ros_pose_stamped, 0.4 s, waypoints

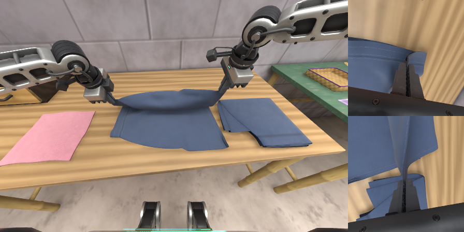R 491 -185 965, 27 3 -96, 96 10 28, 3. L 491 261 912, 35 3 -94, 93 10 35, 3. Base. Head 0 48. Camera 119 0 1226, 67 0 -74, 0 -100 0
right_pose: {position: {x: 0.4905, y: -0.1846, z: 0.9649}, orientation: {x: 0.662, y: 0.737, z: 0.103, w: 0.093}}
right_gripper: {position: 0.0028}
left_pose: {position: {x: 0.4908, y: 0.2614, z: 0.9117}, orientation: {x: 0.659, y: 0.731, z: 0.132, w: 0.120}}
left_gripper: {position: 0.0033}
base: {forward: 0.0000, left: 0.0000, turn_left: 0.000}
head: {pan: 0.001, tilt: 0.839}

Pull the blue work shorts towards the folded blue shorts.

right_pose: {position: {x: 0.3696, y: -0.1968, z: 0.8689}, orientation: {x: 0.658, y: 0.733, z: 0.128, w: 0.114}}
right_gripper: {position: 0.0064}
left_pose: {position: {x: 0.4185, y: 0.2547, z: 0.8618}, orientation: {x: 0.642, y: 0.716, z: 0.205, w: 0.182}}
left_gripper: {position: 0.0050}
base: {forward: 0.0001, left: 0.0000, turn_left: 0.000}
